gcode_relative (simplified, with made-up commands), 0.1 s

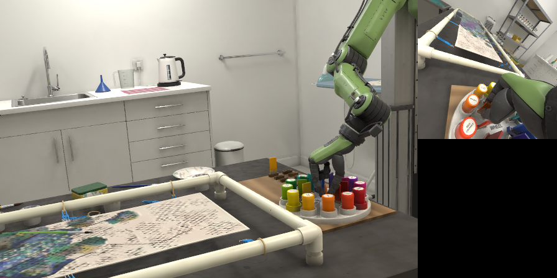R 350 -567 69, 4 -5 -100, -36 -93 4, 0, tips 15 35 123, 16 55 125, 7 45 63, -10 43 56. Base. Camera 1370 -1036 450, -96 18 -21, 20 98 -7

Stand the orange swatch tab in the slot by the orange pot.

G91 G1 X-0.6 Y-0.7 Z2.8 A-0.6 B-1.3 C2.0 S6.8
M100 (thumb) 0.1 -0.8 0.9
M100 (middle) 0.0 -1.0 5.0
M100 (ring) 0.0 1.0 1.0
